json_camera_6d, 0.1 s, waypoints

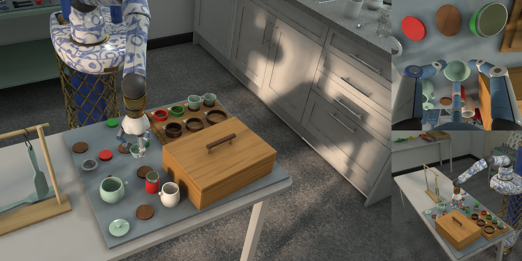R -201 60 1302, -6 77 64, 99 10 -3, 48, tips 0 -31 146, 28 17 146, -28 16 146. Base. Camera 979, 6 -76 -64
{"arm": {"position": [-0.201, 0.060, 1.302], "rotation": [0.084, -0.633, 0.770, 0.995, 0.099, -0.028], "gripper": 0.048, "thumb": [0.000, -0.031, 0.146], "index": [0.028, 0.017, 0.146], "middle": [-0.028, 0.016, 0.146]}, "base": [0.000, 0.000, 0.000]}

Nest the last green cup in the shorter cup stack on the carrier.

{"arm": {"position": [-0.157, 0.031, 1.325], "rotation": [0.084, -0.628, 0.773, 0.994, 0.108, -0.020], "gripper": 0.034, "thumb": [0.000, -0.024, 0.144], "index": [0.019, 0.011, 0.143], "middle": [-0.021, 0.013, 0.144]}, "base": [0.000, 0.000, 0.000]}
